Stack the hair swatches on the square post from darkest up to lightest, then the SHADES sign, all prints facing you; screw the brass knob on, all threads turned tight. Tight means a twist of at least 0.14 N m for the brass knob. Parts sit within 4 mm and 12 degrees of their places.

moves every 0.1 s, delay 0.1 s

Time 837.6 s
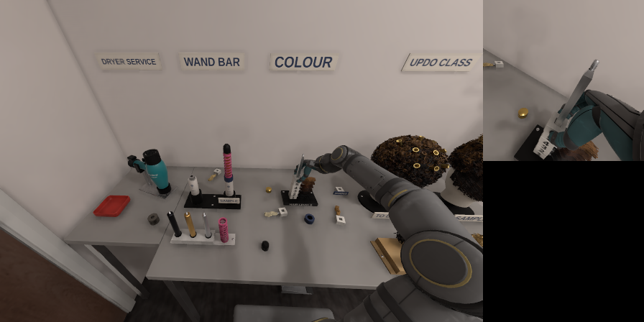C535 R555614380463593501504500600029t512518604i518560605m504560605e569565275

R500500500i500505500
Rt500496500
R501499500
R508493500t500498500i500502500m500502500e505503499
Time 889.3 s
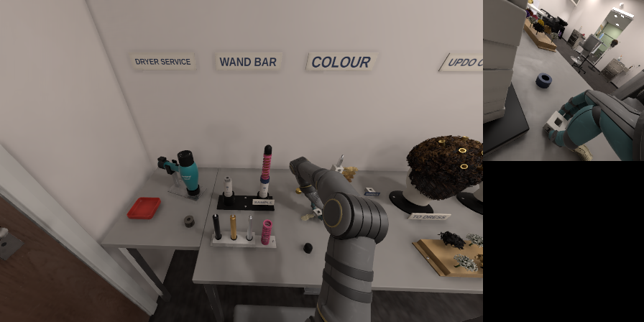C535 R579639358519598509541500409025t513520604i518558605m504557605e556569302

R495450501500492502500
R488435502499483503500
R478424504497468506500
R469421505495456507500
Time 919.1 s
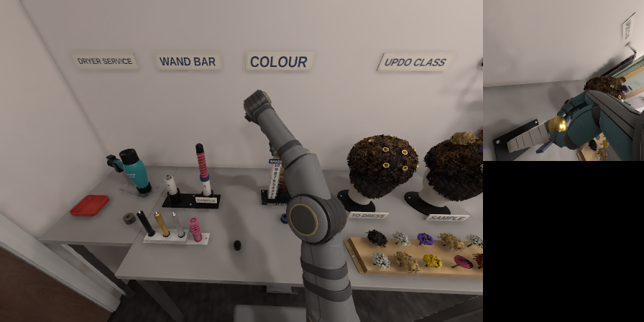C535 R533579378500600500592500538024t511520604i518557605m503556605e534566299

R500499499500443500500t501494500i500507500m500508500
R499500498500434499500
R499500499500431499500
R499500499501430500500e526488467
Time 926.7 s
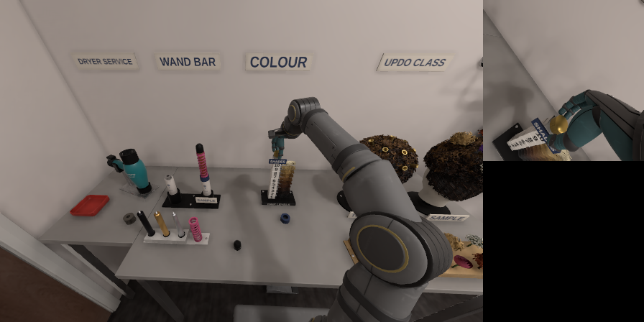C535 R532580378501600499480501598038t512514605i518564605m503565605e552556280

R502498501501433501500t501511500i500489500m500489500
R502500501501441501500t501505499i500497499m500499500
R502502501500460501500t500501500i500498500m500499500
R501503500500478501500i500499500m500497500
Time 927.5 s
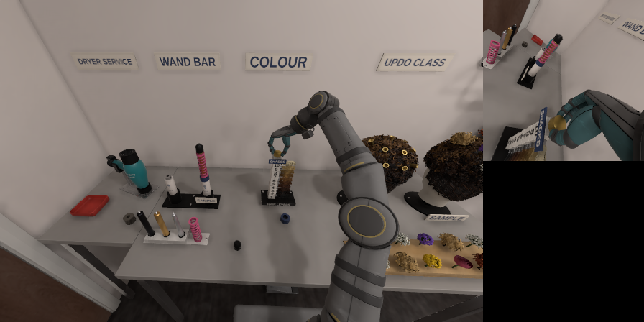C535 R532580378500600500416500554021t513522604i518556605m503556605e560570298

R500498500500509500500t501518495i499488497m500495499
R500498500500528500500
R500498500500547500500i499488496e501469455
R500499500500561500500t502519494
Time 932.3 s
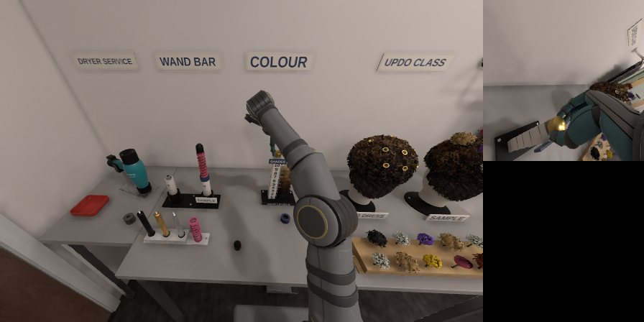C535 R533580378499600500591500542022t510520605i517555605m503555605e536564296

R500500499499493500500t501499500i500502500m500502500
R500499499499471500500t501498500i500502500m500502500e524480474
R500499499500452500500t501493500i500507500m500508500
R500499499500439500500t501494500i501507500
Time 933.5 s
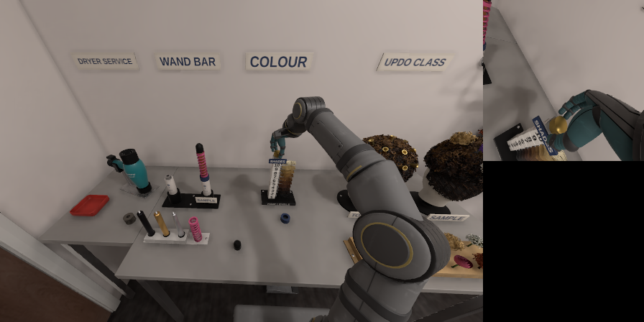C535 R532580378501600499466501594038t513514604i518564605m504565605e555558281

R502499501501439501500t500505500i500497500m500499500
R502502501500458501500t500500501i500499500m500499500
Rt500498500i500496500m500496500
Rt500506499i500495499m500497500
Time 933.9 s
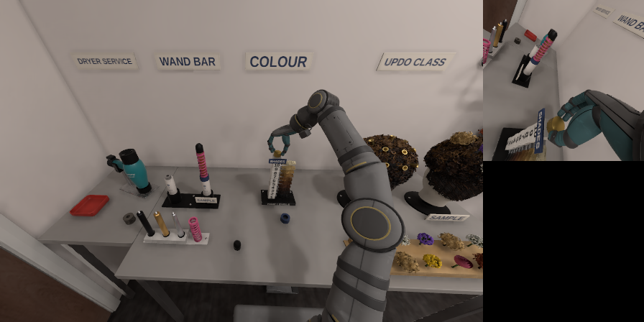C535 R532579378500600500419500558028t513519605i518559606m504560605e560569296

Rt501515496i500490497m500495498
R501500500500499500500t502521494i499487496m500495498
hold
Rt501519494i499487496
Rt501520493i499486495m500495498
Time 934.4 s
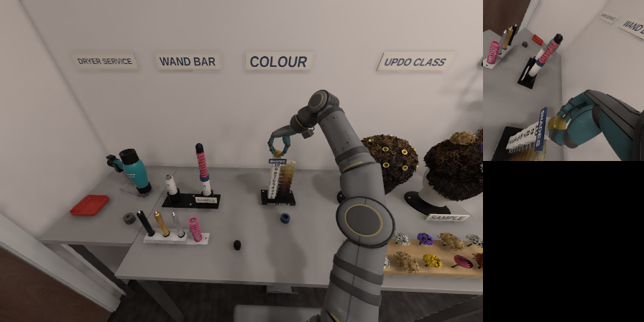C535 R532579378500600500416500554021t513522604i518555605m504555604e559571298

R500499500500509500500
R500498500500527500500
R500499500500546500500m500496499
R500499500501559500500e492462447
R500499500501564501500
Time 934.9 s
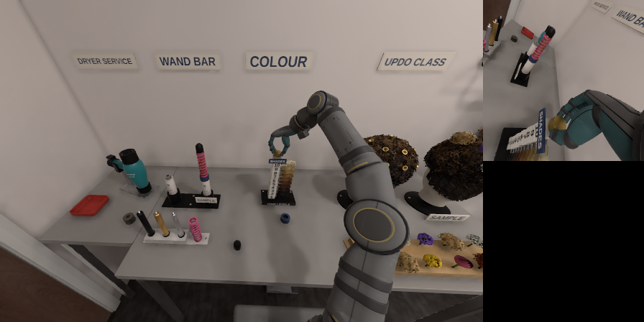C535 R532579378501600499428501569020t513522604i517555605m503555604e560566292

R501500501501566501500
R501499501501567501500
R501499501501567500500
R501499500501568500500
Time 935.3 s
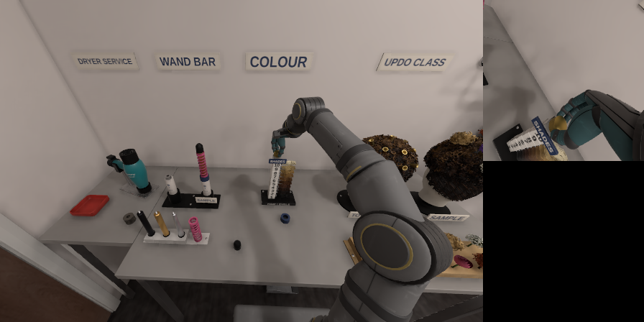C535 R532580378500600499487501599020t511522604i517555605m503555604e552557280

R502498500501568500500t504519494m501495498
R502498500501568500500
R502498500501568500500
R501499500501560499500t502511497i500492498m500497499
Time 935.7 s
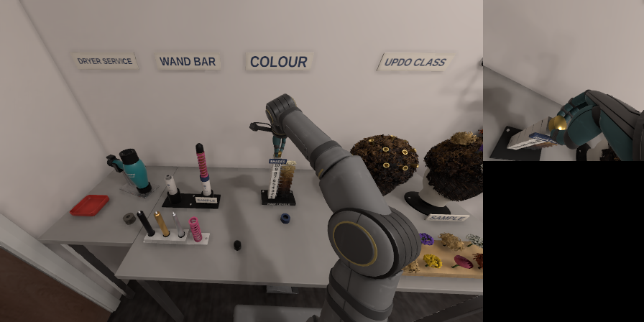C535 R532580378499600499553502585020t512523604i517555605m504556604e544557284

R500499499501543499500t499501500i500499500m499500500
R500499499501525499500t499500500i500501500m499501500
R500499499500510499500t499499500i500502500m500502500
R500499499500493500500t500499500i499502500m500502500
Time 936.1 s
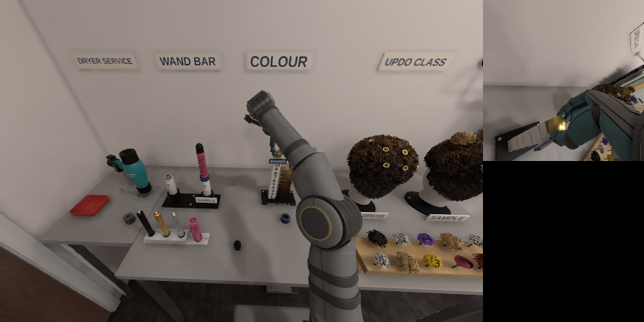C535 R533579378500600500588500547023t511521604i518556605m503556605e536564296

R500500500500472500500t500498500i499502500m500503500e521482475
R501500499500453500500t501493500i500507500m500507500
R500500499500441500500i500507500m500506500
R499500499500435500500i500505500
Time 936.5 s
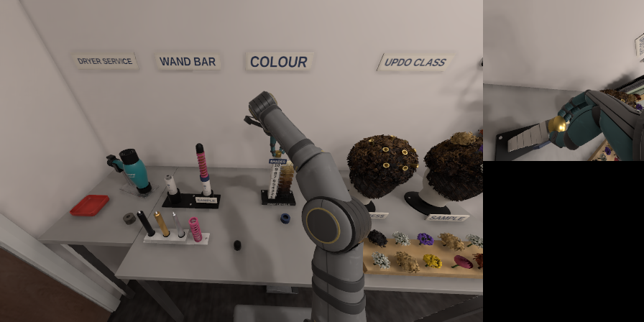C535 R533579378500600500579501562029t511518604i517560605m503560605e540561291

R499500499501433500500t501498500i500502500
R500500500501433500500
R500499500502433500500e532504493
R500498501501433501500
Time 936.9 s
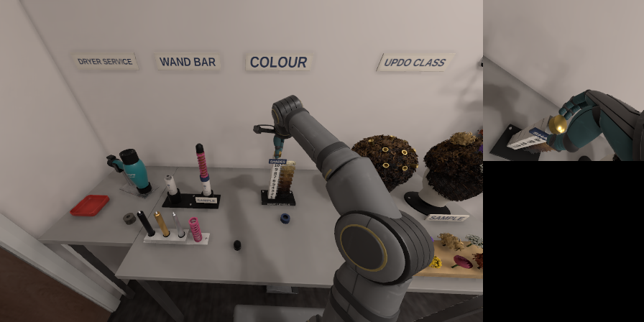C535 R532580378500600498523502597038t512514604i517565605m503564605e547555279

R501498501501432501500
R502497501501432501500t500505500i500495500m500496500
R502498501501432501500t500511500i500489500m500490500
R502500501501441501500t500503500i500498500m501500500
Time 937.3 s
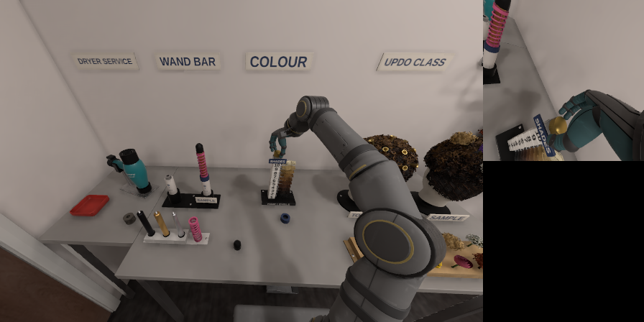C535 R532579378501600499455502589037t513514604i517564605m503564605e558560285

R502502501500458501500t501510499i500495499m500498500
R501503500500476501500t501516496i500492497m500497499
R501502500500490501500t502521494i500487496m500493498
R500500500500507500500
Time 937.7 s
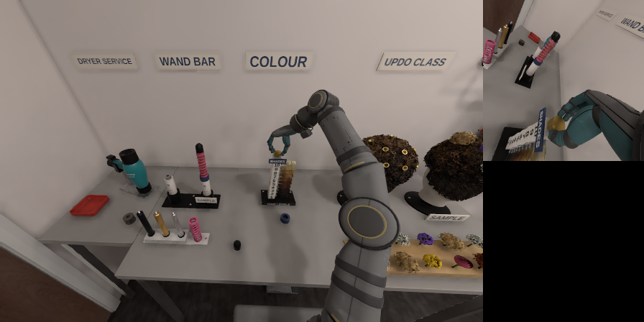C535 R532579378500600500418500558026t513520604i517558605m503560605e559570298

R499499501500528500500t501520494i499487497m500495499
R499499501500547500500
R499500501500559500500e492462447
R500501501500565500500t502520493
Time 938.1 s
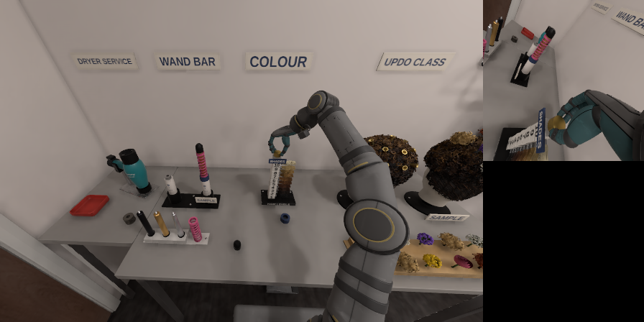C535 R532579378500600500428500569021t513522604i518556605m503556604e560566292

R500501501500567500500
R500501501501567500500
R501501501501567500500
R501500500501567500500
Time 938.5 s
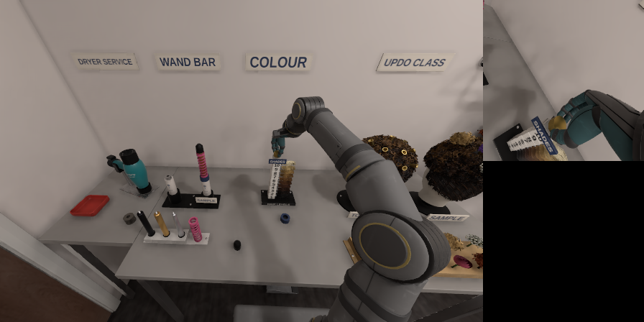C535 R532580378500600498487502599020t512523604i517556605m503556604e552557280

R501500500501568500500
R501500501501568500500
R501499501501569499500
R501500500501561499500t502511497i500492498m500497499
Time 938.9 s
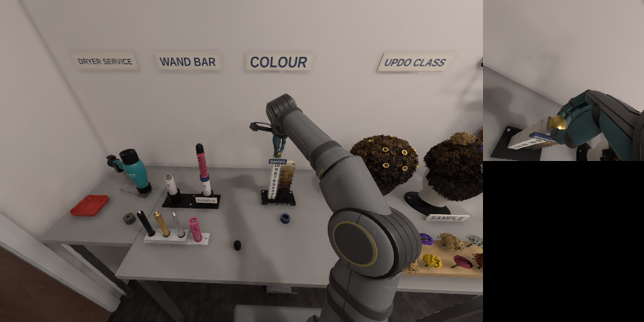C535 R532580378499600499553502585020t512524604i517557605m503556605e544557284

R501500500501544498500t500501500i500499500m500499500
Rt500499500i500501500m500501500
R500501499500510499500t500499500i500502500m500502500
R500501499499493500500t500499500i500502500m500503500
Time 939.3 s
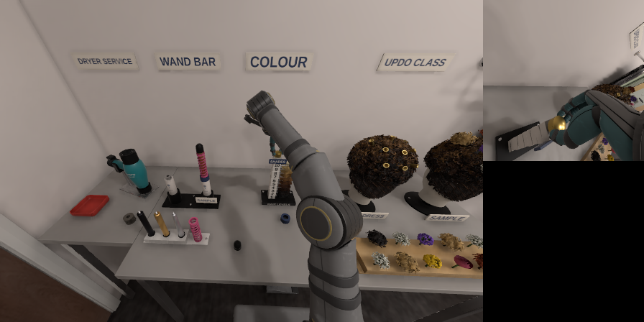C535 R533579378500600500588500547023t512521604i518557606m503557605e536563296

R500500500499472500500t500498500i500503500m500503500e520484476
R501500500500453500500t500493500i500507500m500507500
R501499499500441500500i500506500m500505500
R500500499501436500500t501495500i500504500
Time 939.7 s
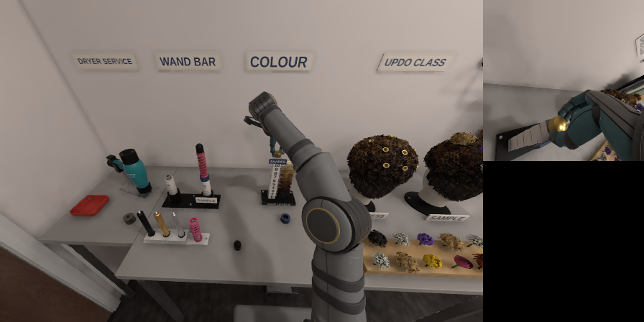C535 R533580378499600499578501562029t512519604i518561606m503561605e540561291

R499500499501434500500m501501500
R500500500501433500500e525495478
R500499500501433500500
R501498501502432500500
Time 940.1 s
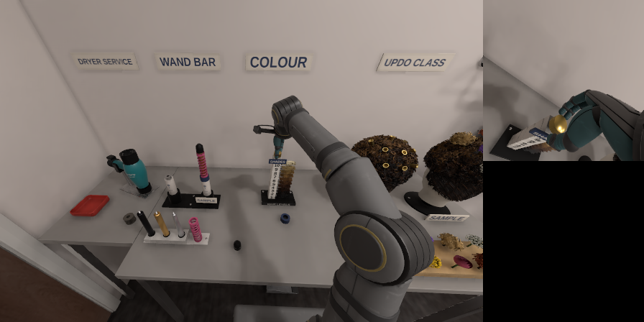C535 R532580378500600498523502597038t513514604i518565606m503564605e547555279

R501497501502432501500
R502497501501432501500t500505500i500494499m500496500
R502498501501433501500t500511500i500489499m500490500
R502500501500441501500t500505500i500497500m500499500
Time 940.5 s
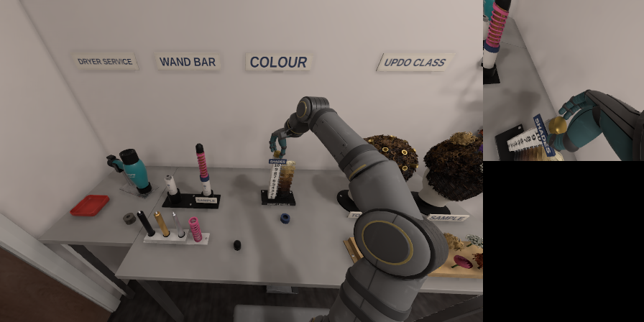C535 R532580378501600499455501589036t513515604i518564605m504564605e557560284

R502502501500460501500t500500501i500500501m500499500
R501503500500478501500t500498500i500497500m500497500
R500502500t500505499i500496499m500497500
Rt501515497i500490498m500495499
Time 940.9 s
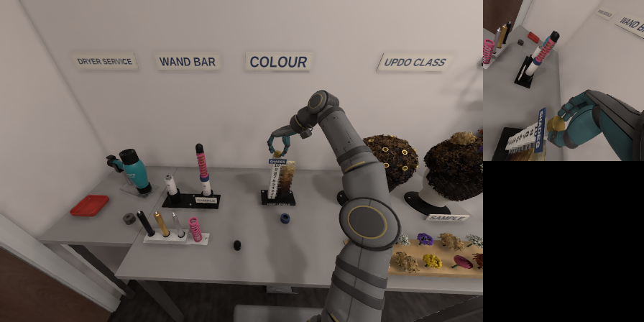C535 R532580378500600500418500557028t513518605i518559606m504559605e559570297

Rt501520494i500489496m500495498
Rt501515496i500491498m500496499
R500499500500509500500t501517495i499490497m500496499
R500498500500527500500t501519494i499489497m500496499e508482473
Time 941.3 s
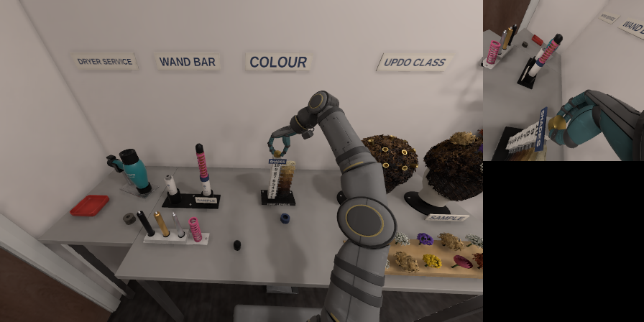C535 R532580378500600500416500554021t513522604i518555605m504555604e559570298

R500499500500545500500t501520493i499488496
R500499500500558500500t502522493i499486496m500494498
R499499500500564500500t501516496i499490497m500496499
R500500501501566500500t502515496
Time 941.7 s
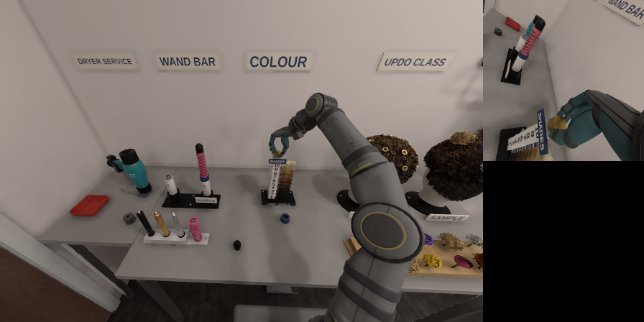C535 R532580378500600499440501580020t512522604i518555605m504555605e560563288

R500499501501567500500
R501499500501568500500t504518495i500489497m500495498
R501499500501564500500t504520494i500488496m500494498
R501498500501556500500t504522493i500487496
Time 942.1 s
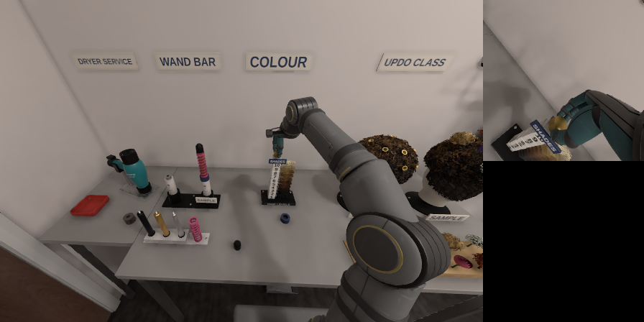C535 R532580378500600499495501600020t511522604i517555605m503555605e549555279

R501499500501548500500t504521493
R501499500501543500500m501493498
R500499500501540499500t504518494i499488496m501494498
R500499500500539499500t503516495i499489496m500495498
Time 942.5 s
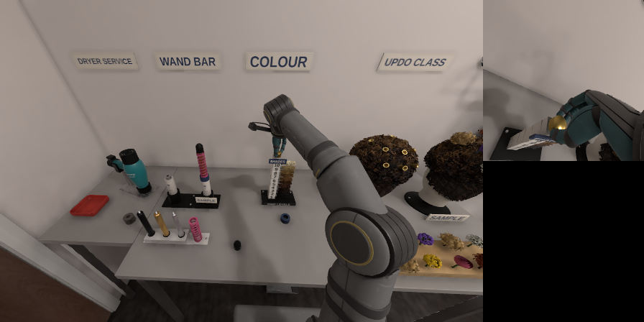C535 R532580378499600500555501583020t512523604i519555605m503555605e543556283

R500499500500538500500t503514496i499490497
R500499500500538500500t503516495m500495498
R500499499500534500500t502509498i499494498m500497499
R500499499500525500500t500501500i500499500m501500500
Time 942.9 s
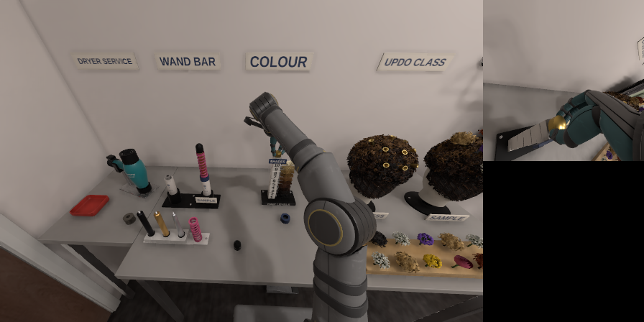C535 R532580378499600500583501555020t513522604i518555605m503555605e538561293

Rt500499500i500501500m500501500
R500500499500505500500t500499500i500501500m500502500
R501499500500490500500t500498500i500502500m500502500
R501500500500468500500t500497500i500502500m500502500e527477470
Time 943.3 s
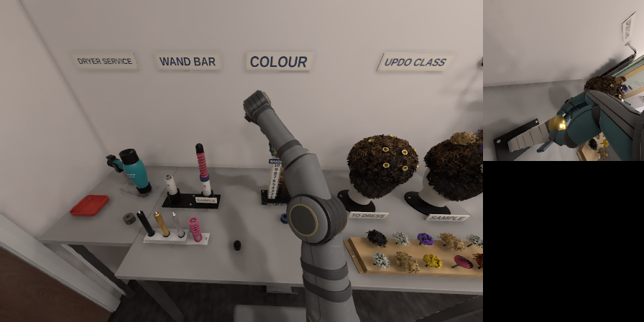C535 R532580378500600500593500536024t512521605i519557605m503557605e533566299

R501499500500447500500t500493500i500507500m500507500
R500500499500432500500m500506500
R499500498500425499500i499505500
R499500498501423499500
